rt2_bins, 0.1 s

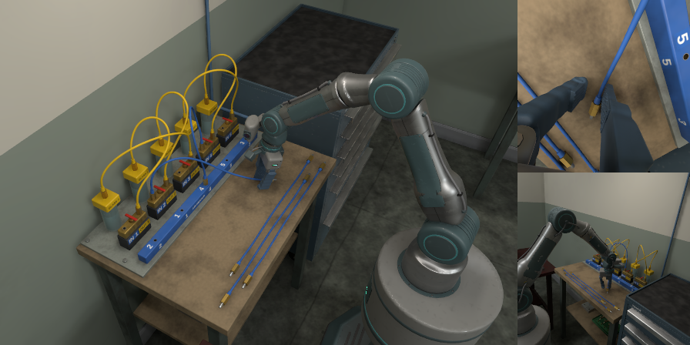R 597 -70 22, 19 4 -98, 69 -72 10, 28. Base. Camera 175 866 1051, 30 -65 -70, -90 -44 3

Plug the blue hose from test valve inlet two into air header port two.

0 128 128 127 128 128 128 194 128 128 128
